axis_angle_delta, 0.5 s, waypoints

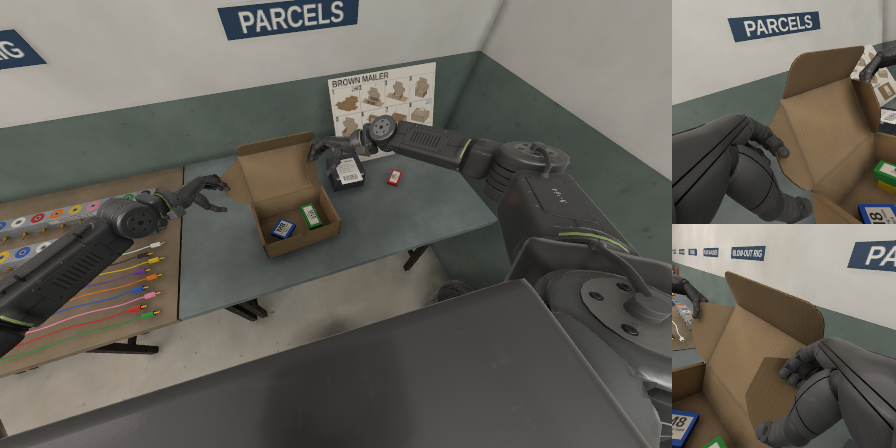R 602 -107 195, -10 58 -81, 80 53 28, 49, tips 13 8 104, 17 70 105, 3 70 106, -11 71 102, -23 73 92. L 553 166 193, 10 -56 -82, -93 24 -28, 50, tips 13 -8 105, 16 -66 105, 6 -76 106, -11 -71 102, -23 -73 92. Base. Head -16 58. Camera 121 -18 662, 50 -14 -85, -27 -96 0

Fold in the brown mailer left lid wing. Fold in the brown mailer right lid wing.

right position: -3.4 3.0 -1.0; rotation: 0.27 0.72 -0.64 9.0; gripper: 5.1; thumb: 0.0 0.0 0.0; index: 0.0 0.1 0.0; middle: 0.0 0.2 0.0; ring: 0.0 0.0 0.0
left position: -2.1 -4.0 -0.9; rotation: -0.53 0.53 0.66 10.6; gripper: 5.1; thumb: 0.0 0.0 0.0; index: 0.1 -0.9 0.0; middle: 0.0 0.9 -0.1; ring: 0.0 0.0 0.0; little: 0.0 0.0 0.0
base: 0.0 0.0 0.0
